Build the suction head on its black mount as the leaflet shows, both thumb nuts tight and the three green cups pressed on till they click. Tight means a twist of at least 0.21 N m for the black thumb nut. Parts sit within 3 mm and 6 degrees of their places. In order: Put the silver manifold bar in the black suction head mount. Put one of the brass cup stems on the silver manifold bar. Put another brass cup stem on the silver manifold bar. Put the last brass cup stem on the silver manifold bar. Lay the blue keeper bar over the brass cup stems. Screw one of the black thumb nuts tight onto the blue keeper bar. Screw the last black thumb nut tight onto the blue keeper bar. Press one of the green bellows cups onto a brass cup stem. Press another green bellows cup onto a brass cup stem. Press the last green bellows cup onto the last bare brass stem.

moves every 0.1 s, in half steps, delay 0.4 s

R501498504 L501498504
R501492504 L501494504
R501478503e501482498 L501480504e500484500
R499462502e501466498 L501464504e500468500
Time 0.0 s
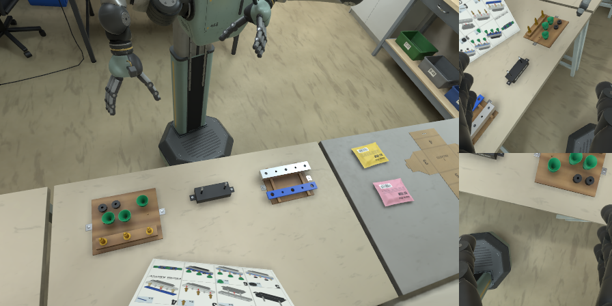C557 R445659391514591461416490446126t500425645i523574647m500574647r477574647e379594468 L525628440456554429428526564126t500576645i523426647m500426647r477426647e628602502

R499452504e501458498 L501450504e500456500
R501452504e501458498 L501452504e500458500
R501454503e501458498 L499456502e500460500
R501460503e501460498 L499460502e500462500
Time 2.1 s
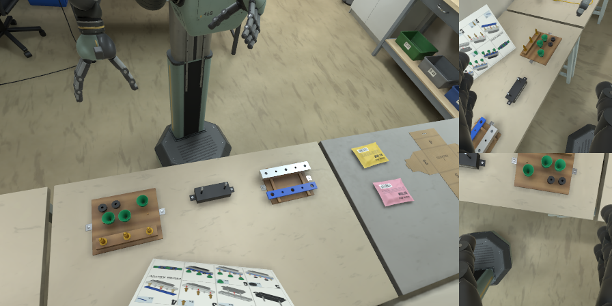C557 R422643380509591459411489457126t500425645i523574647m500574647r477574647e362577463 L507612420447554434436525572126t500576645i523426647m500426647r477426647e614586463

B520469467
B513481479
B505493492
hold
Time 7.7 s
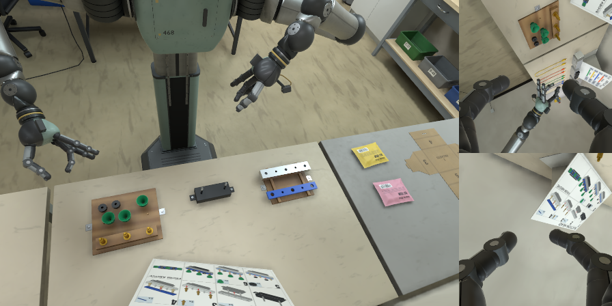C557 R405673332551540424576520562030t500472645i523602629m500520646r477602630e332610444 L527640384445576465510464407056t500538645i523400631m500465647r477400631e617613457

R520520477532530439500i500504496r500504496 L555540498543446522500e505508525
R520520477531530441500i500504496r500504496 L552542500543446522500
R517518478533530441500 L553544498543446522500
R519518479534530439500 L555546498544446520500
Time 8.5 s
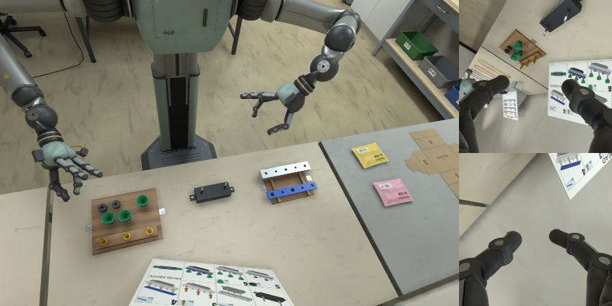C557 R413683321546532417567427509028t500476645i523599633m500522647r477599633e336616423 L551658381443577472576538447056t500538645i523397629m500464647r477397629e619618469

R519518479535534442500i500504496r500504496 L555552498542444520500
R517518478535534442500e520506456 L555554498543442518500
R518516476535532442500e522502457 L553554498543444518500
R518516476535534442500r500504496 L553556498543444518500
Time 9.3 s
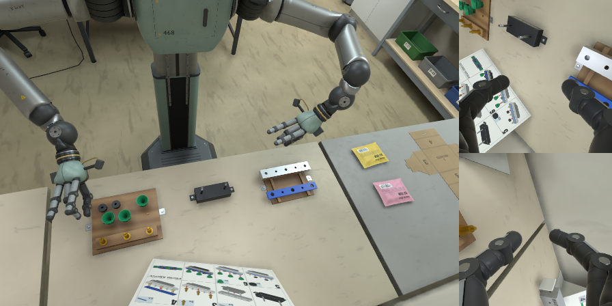C557 R421692310534540415477416451028t500476645i523598633m500522647r477598633e343619406 L574681378442577475561562550056t500538645i523397629m500464647r477397629e619623471

R513510485527528462500 L538540499528458511500
R506506494515518478500i500504496 L523522501517476505500
R503502497511512485500 L514514502511484504500
R501504496511510487500r500504496 L512514502511484504500
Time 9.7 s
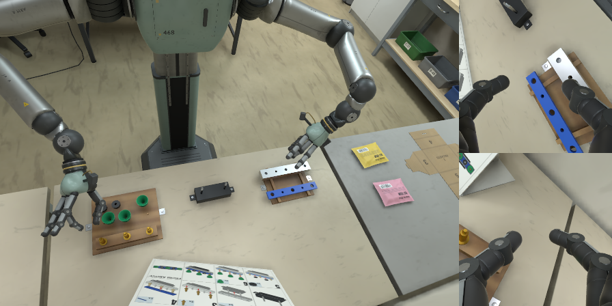C557 R425696304529550418433450446028t500476645i523598633m500522647r477598633e347620399 L586693377442577475523544587056t500538645i523397629m500464647r477397629e618628468

R501504496511510487500i500504497 L512514502511484504500
R506504495511512485500i500504496 L515516500511484506500
R508504494511510485500e504526499 L515516500511484506500
R508506496508508488500i500501499e501550511 L513516500510486503500
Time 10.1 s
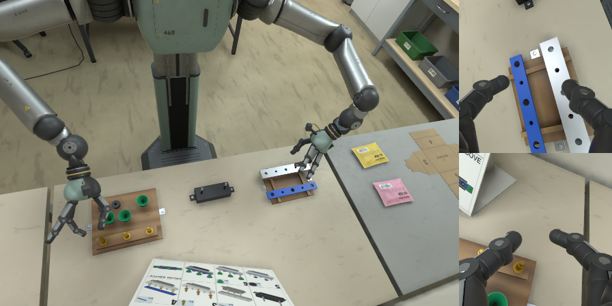C557 R427698302527554421418469451028t500476645i523600632m500522647r477597634e349620397 L592699377442578475503532595056t500538645i523397629m500464647r477397629e617629466

R499508497507508490500r500504497e499554516 L508516500508488502500
R499506496507508490500e504554514 L506516502508488502500
R499506496507508490500e505556516 L508516502508488502500
R503508497506508489500r500504496e508556515 L508516502508490502500
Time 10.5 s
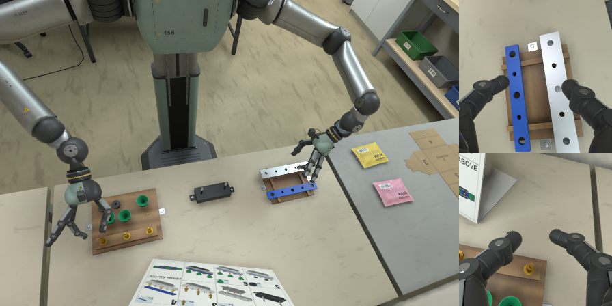C557 R428700301527558423412482456028t500476645i523602629m500522647r477597634e349625397 L595703376442578475490524597056t500538645i523397629m500464647r477397629e616631465

R503508497506508489500e510554514 L508518500508490502500
R502506494507508492500r500504497e515556513 L508518500508490502500
R499512496506506494500e515548511 L508520502506490502500
R501524498502504494500e513534506 L506526502
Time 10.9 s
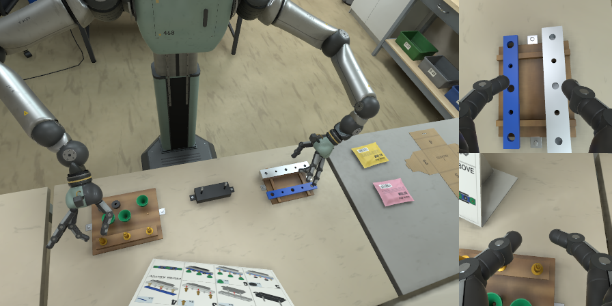C557 R429702300527560425408492461028t500476645i523603629m500522647r477599632e350637401 L597707376443578475481517597056t500538645i523397629m500464647r477397629e616633463

R500528500r500501499 L502526501
R500516500500500500500 L499516502500500500500
R500502500
hold
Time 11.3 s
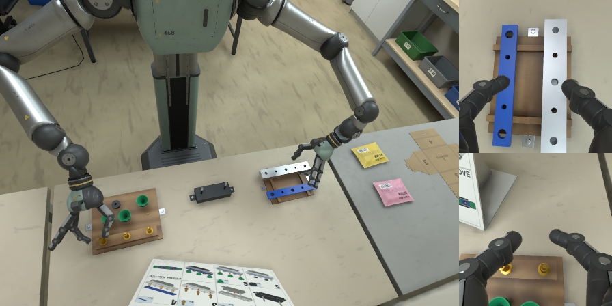C557 R429705299527562426406500465028t500476645i523603629m500522647r477602630e352646404 L599712376443578475474512596056t500538645i523397629m500464647r477397629e615635461

hold
hold
hold
hold
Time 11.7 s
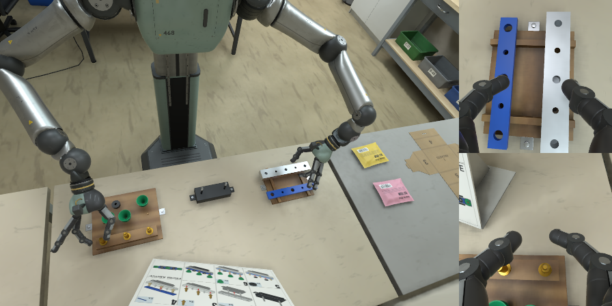C557 R429708298527562426406500465028t500476645i523603629m500522647r477602629e353647404 L599715375443578475474512596056t500538645i523397629m500464647r477397629e615635461

hold
R497496503 L497498503
hold
L497498503
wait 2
L494506506
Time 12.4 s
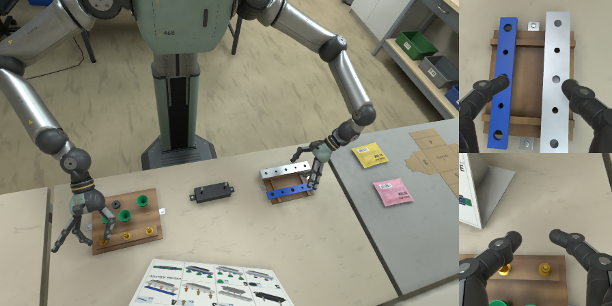C557 R429708299527562426406500465028t500476645i523603629m500522647r477602629e353647404 L599715376443578475474512596056t500538645i523397629m500464647r477397629e615635461

L488518511
L481538519499498502500
L475554526
L478556523e495520509
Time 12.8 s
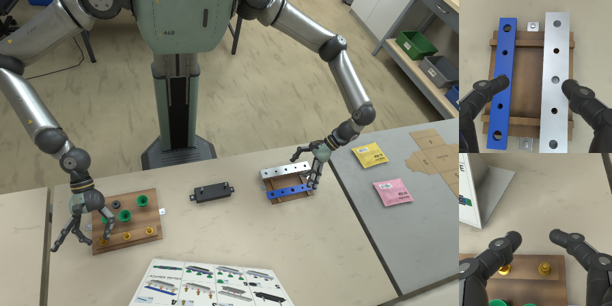C557 R429708299527562426406500465028t500476645i523603629m500522647r477602629e353647404 L598715376443578475474512596056t500538645i523397629m500464647r477397629e615636461

L487548515t500498500m500502500e494514498
L494536506t500495500m500505500
L497524503t500491500m500509500
L497510501t500489500m500511500
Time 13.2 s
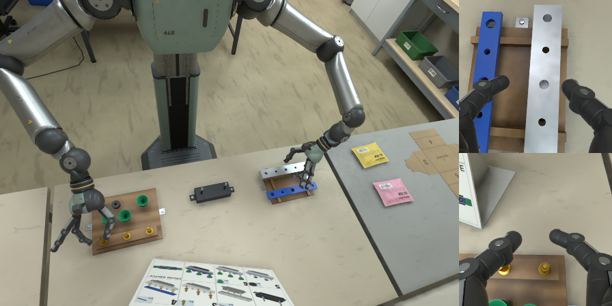C557 R429708299527562426406500465028t500476645i523603629m500522647r477602629e353647404 L594726380443578474473512596056t500538645i523397629m500464647r477397629e614639465

Lt500497499m500504499
Lt500489497i500504503m500516495r500504503
Lt500480493i500506505m500528489r500506505
Lt500473490i500506505m500537483r500506505
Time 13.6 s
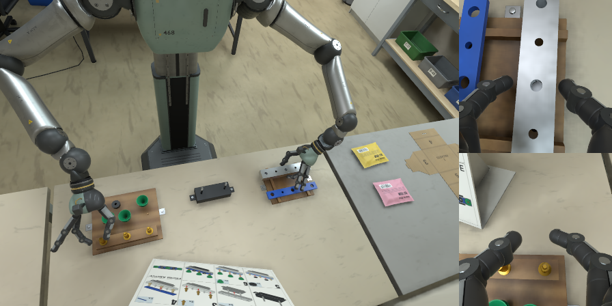C557 R429708299527562426406500465028t500476645i523603629m500522647r477602629e353647404 L593732381442578474473512596042t500531645i523397629m500472647r477397629e613641464

Li500506505r500506505
Lt500474490i500506505m500536483r500506505
Li500507505r500507505
L501496503i500507504r500507504
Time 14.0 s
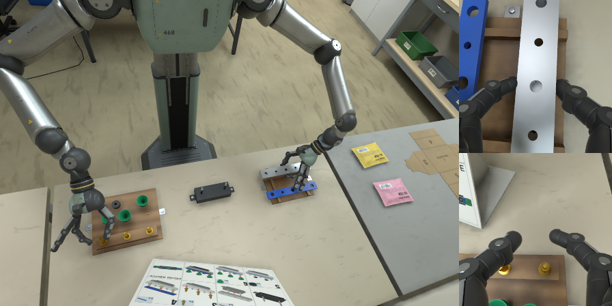C557 R429708299527562426406500465028t500476645i523603629m500522647r477602629e353647404 L593732381443578474473512596034t500528644i523402633m500476645r477402633e613642464

Li500506504r500506504
Li500507504r500507504
Li500507504r500507504
hold
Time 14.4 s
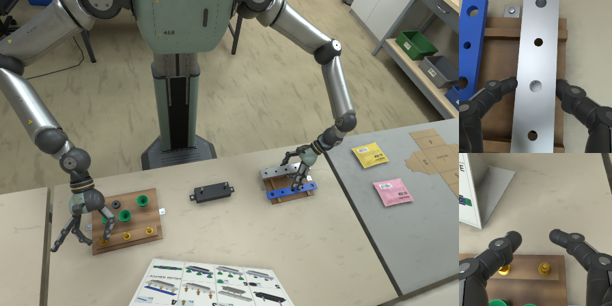C557 R429708299527562426406500465028t500476645i523603629m500522647r477602629e353647404 L593732381443578474473512596034t500527644i523410639m500476645r477410639e613642464

L499496502
L499488502i500503501r500504502
L499476502
L496456501i500503501r500504502
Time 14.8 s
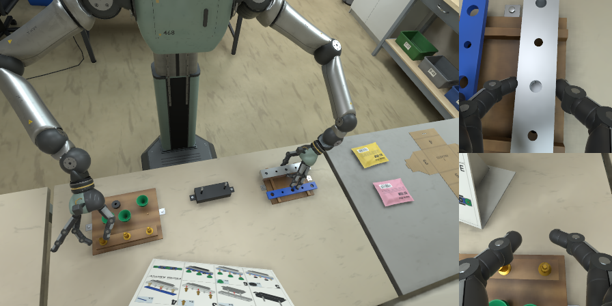C557 R429708299527562426406500465028t500476645i523603629m500522647r477602629e353647404 L594732381443578474473512596034t500527644i523418643m500476645r477416642e613641464

L490434499
L468430494
L435450488
L407470483
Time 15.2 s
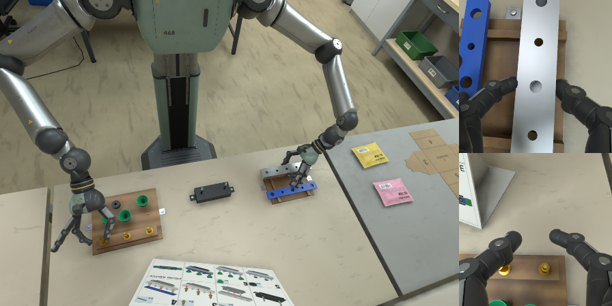C557 R429708299527562426406500465028t500476645i523603629m500522647r477602629e353647404 L593728381443578474473512596034t500527644i523421644m500476645r477420644e614640466

L401480481
L400482479
L402482480
L401482481497502501500e490516472
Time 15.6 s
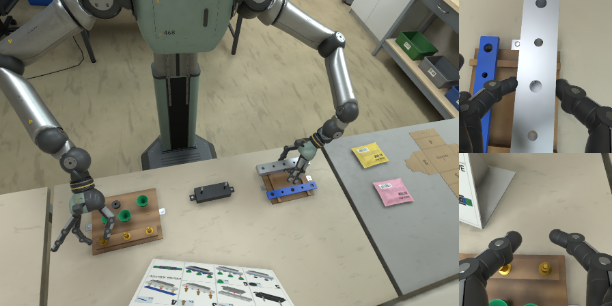C557 R429708299527562426406500465028t500476645i523603629m500522647r477602629e353647404 L581717378443578474473512596034t500527644i523422645m500476645r477421645e615637468

L401482481e487518467
L401482481e483524461
L402482480e478526455
L401482481e476526450
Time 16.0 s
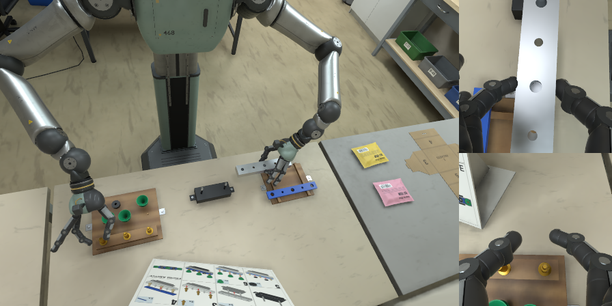C557 R429708299527562426406500465028t500476645i523603629m500522647r477602629e353647404 L559714374443578474473512596034t500527644i523422645m500476645r477421645e613641465

L399484481e471528447
L403490482e467528446
L407494483e463528444
L420498487e465524451
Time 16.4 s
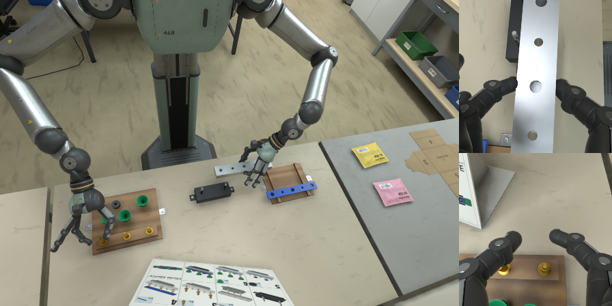C557 R429708299527562426406500465028t500476645i523603629m500522647r477602629e353647404 L537711369442578474474512596034t500527644i523422645m500476645r477421645e609647456

L446498491
L472498495
L489496501
hold
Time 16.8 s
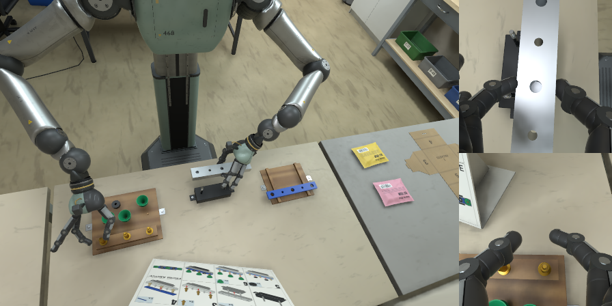C557 R429708299527562426406500465028t500476645i523603629m500522647r477602629e353647404 L517711365442578474474512596034t500527644i523422645m500476645r477421645e602653445

hold
L501496503
hold
L501496503
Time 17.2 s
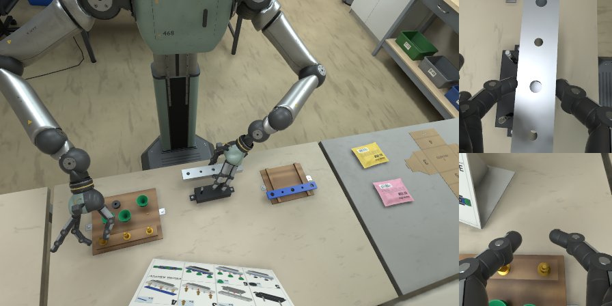C557 R429708299527562426406500465028t500476645i523603629m500522647r477602629e353647404 L513711364442578474474512596034t500527644i523422645m500476645r477421645e600654443

hold
hold
L503496505
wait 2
L501496503
hold
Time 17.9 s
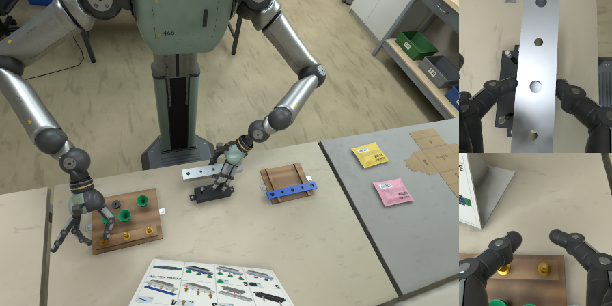C557 R429708299527562426406500465028t500476645i523603629m500522647r477602629e353647404 L513711364442577474474512596034t500527644i523422645m500476645r477421645e600654443

L502496501
L504496487
L508498469501500498500
L512500454503498497500
L514504448
L508508467
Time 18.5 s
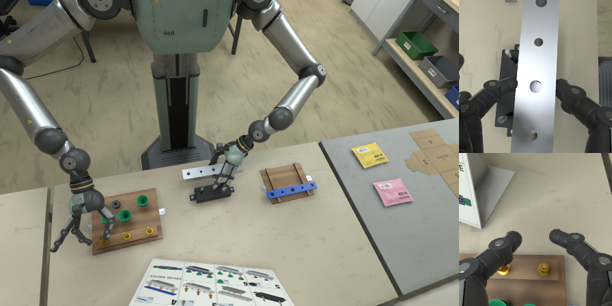C557 R429708299527562426406500465028t500476645i523603629m500522647r477602629e353647404 L514711363442577474474512596034t500527644i523422645m500476645r477421645e599654442

L504510489
L501504503
hold
hold
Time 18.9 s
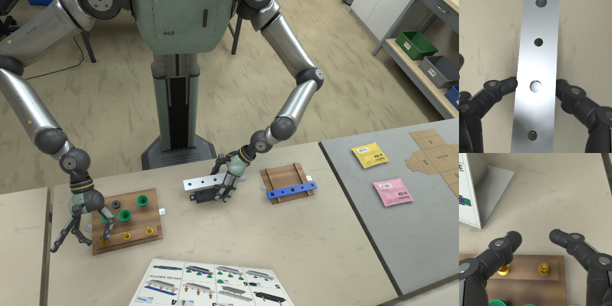C557 R429708298527562426406500465028t500476645i523603629m500522647r477602629e353647404 L516713353443579475473511596034t500527644i523422645m500476645r477421645e595654435

hold
L502496501
L502498501
L501502503
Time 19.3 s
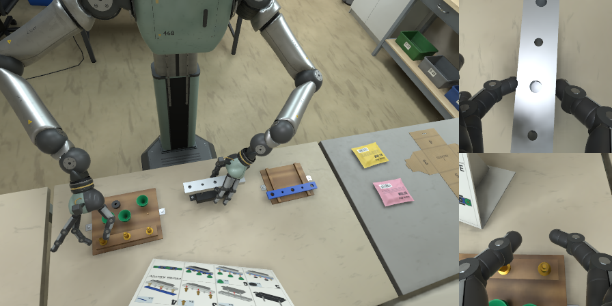C557 R429708299527562426406500465028t500476645i523603629m500522647r477602629e353647404 L515714353444579475473511596034t500527644i523422645m500476645r477421645e595654435

L501504504
L501506504
L501506503
L501508503
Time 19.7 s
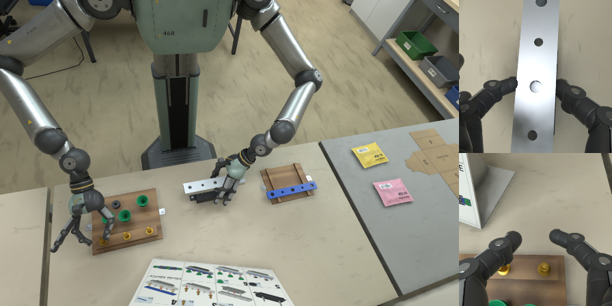C557 R429708299527562426406500465028t500476645i523603629m500522647r477602629e353647404 L516715353444579475473511596034t500527644i523422645m500476645r477421645e595654435

L501508503
L503508505
L503506505
L503506503
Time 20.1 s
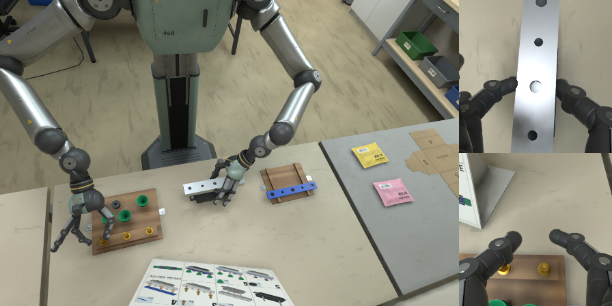C557 R429708299527562426406500465028t500476645i523603629m500522647r477602629e353647404 L515718353443579475473511596034t500527644i523422645m500476645r477421645e594655435

L501506503
L501506503
L501506503
L501506503
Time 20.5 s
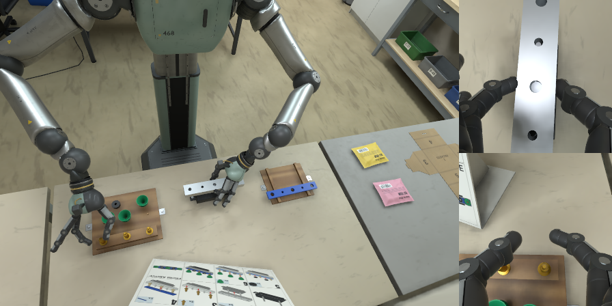C557 R429708299527562426406500465028t500476645i523603629m500522647r477602629e353647404 L516720353444579475473511596034t500527644i523422645m500476645r477421645e594656436

L501506504
L501506504
L501508503
L501508503
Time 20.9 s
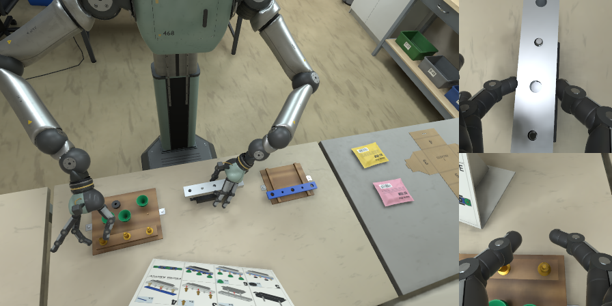C557 R429708299527562426406500465028t500476645i523603629m500522647r477602629e353647404 L516723353443579475473511596034t500527644i523422645m500476645r477421645e593657436

L501506504
L501506503
L501506503
L501506503
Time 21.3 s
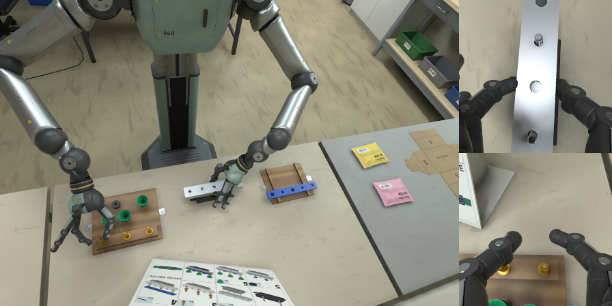C557 R429708299527562426406500465028t500476645i523603629m500522647r477602629e353647404 L516725353444579475473511596034t500527644i523422645m500476645r477421645e592658436

L501506503
L501506504
L501504504
L503502505501500498500
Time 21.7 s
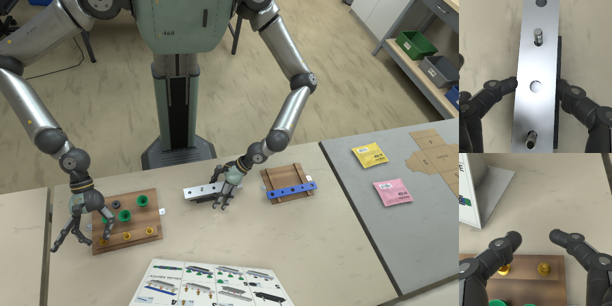C557 R429708299527562426406500465028t500476645i523603629m500522647r477602629e353647404 L516727353444579475473511596034t500527644i523422645m500476645r477421645e592659436

hold
hold
R498510506
R494524511
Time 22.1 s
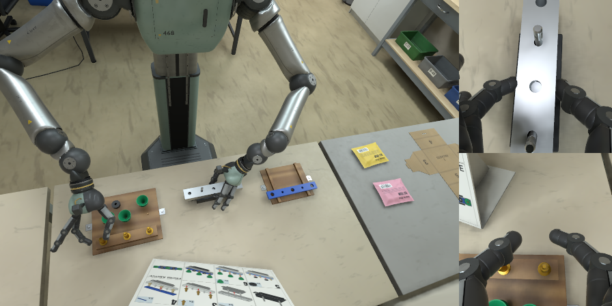C557 R429708299527562426406500465028t500476645i523603629m500522647r477602629e353647404 L516728353444579475473511596034t500527644i523422645m500476645r477421645e591659436

R486546519502500501500
R480564523
R486570519
R492564512499500502500t500503500m500498500
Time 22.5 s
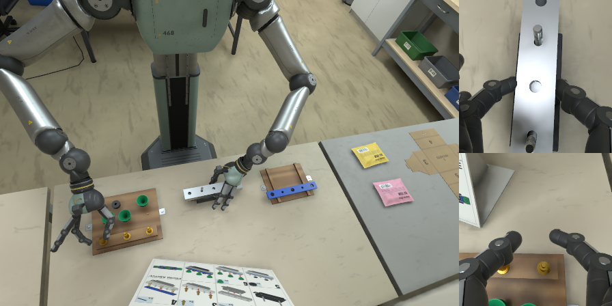C557 R428711299527562426406500465028t500476645i523603629m500522647r477602629e353648405 L516728353444579475473511596033t500527644i523422645m500476645r477421645e591659436

R498544506t500506500m500495500
R501524503t500509500m500491500
R503510505t500506500m500490500
R501502504t500506500m500495500
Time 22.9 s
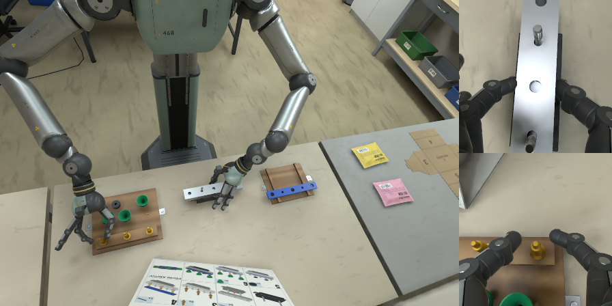C557 R425726303527563427406500465028t500477645i523603629m500522647r477602629e354653407 L515728353444579475473511596033t500527644i523422645m500476645r477421645e591659436

Rt500502499
Rt500507498i500498502m500493497r500499501
Rt500512495i500494505m500483492r500495505
Rt500516493m500476488r500494505
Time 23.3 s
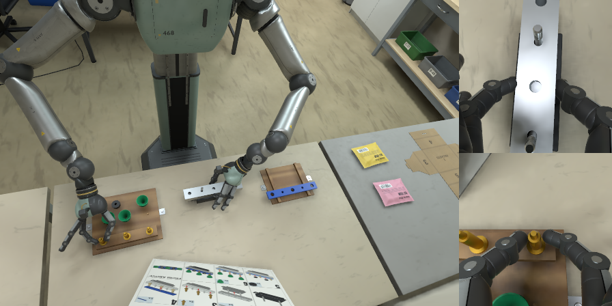C557 R425729303527563427406500465012t500484645i523603629m500513647r477602629e355655408 L516728353444579475473511596033t500527644i523422645m500476645r477421645e591659436

Ri500494505r500494505
Rt500515493i500494505r500492506
R503496503i500494505
Ri500493505r500496502
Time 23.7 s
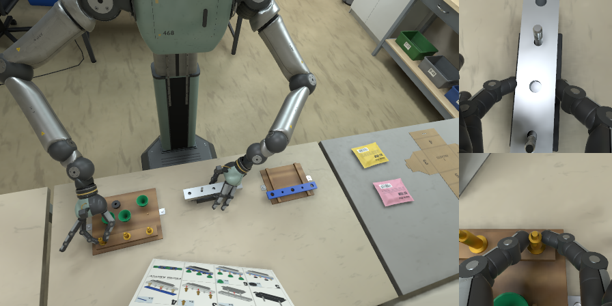C557 R425729303527563427406500465008t500486645i523598633m500512646r477599633e355655408 L516728353444579475473511596033t500527644i523422645m500476645r477421645e591659436

hold
hold
R503484503i500497502r500503498 L501502503t500487496m500520494
R503466503 Lt500499500m500501500
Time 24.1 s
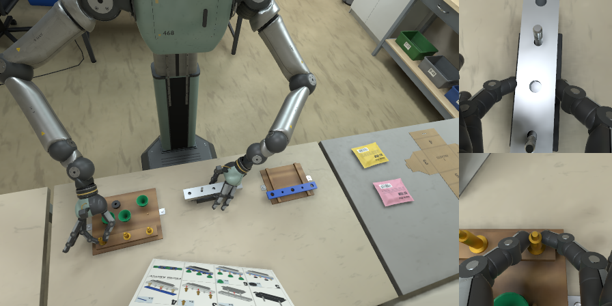C557 R425729303527563427406500465008t500486644i523592638m500512646r477588641e355655408 L516728353444579475473511596033t500527644i523422645m500476645r477421645e591659436

R501442503e486468491 Lt500501500m500499500
R505426506
R524420516500498500500 Lt500501500
R549432532502496501500 L501496503m500501500
